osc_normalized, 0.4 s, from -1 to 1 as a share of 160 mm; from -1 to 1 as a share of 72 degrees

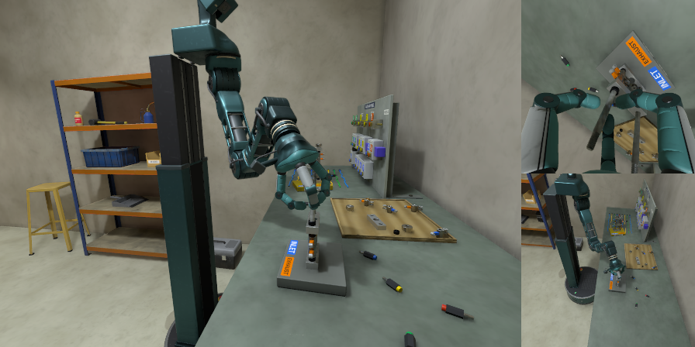R 409 -425 162, 34 -11 -93, -19 97 -18, 26, tips 0 -21 137, 18 10 136, -18 11 136. Base. Camera 410 -928 342, -21 96 -20, 98 21 -3

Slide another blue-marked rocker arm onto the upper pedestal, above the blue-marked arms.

[-0.002, 0.004, 0.431, 0.080, 0.244, 0.001, 0.64, 0.000, 0.000, 0.000, 0.000, 0.000, 0.000, 0.000, 0.000, 0.000, 0.000, 0.000, 0.000]
